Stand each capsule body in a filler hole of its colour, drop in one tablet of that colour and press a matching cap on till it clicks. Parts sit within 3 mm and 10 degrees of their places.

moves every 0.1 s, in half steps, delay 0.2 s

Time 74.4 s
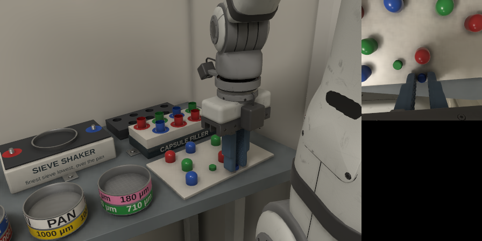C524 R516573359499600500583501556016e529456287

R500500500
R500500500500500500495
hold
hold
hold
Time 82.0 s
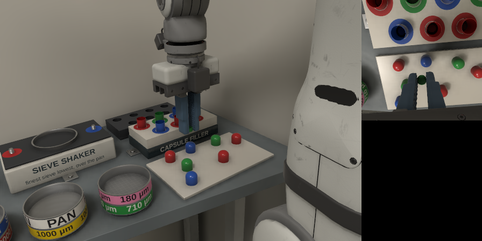C524 R493559377499600500583500557012e524456303

R452496565
R466506544
R483512526
R495510511
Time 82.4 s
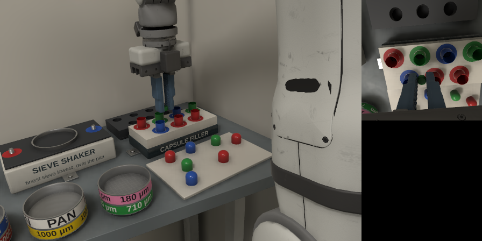C524 R483556391500600500582501557012e519458314

hold
hold
hold
hold
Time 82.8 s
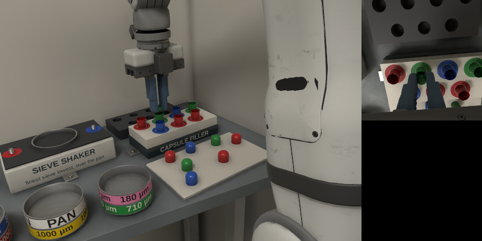C524 R481558394499600500582501557012e517459318

R500504498
R500510498500500500504
R498508500
hold
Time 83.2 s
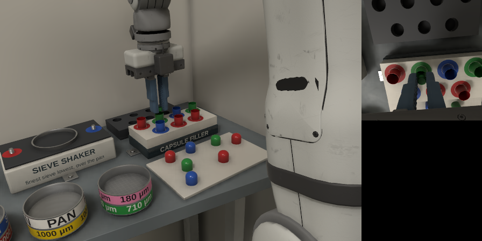C524 R481559394499600500582501557012e517459318

hold
hold
hold
hold
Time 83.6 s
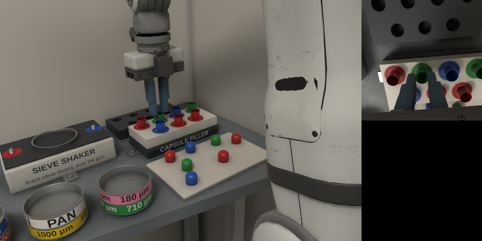C524 R481560394499600500582501557016e516460319

hold
R502486498500500500513
R507474493
R524476473
R540488453
